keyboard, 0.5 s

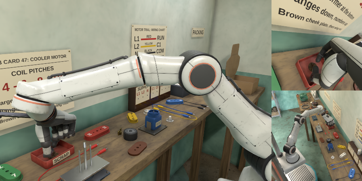R -279 423 653, 0 100 7, -3 -7 100, 6, tips 26 47 154, 26 86 157, 9 64 90, -14 60 80, -31 59 72. Camera 448, 1 29 96, 100 -2 0

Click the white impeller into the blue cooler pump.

> d51 r78 w36 q12 z6 thumb -1 -3 1 index -2 4 0 middle -1 -1 11 ring 0 0 9 little 1 -2 6
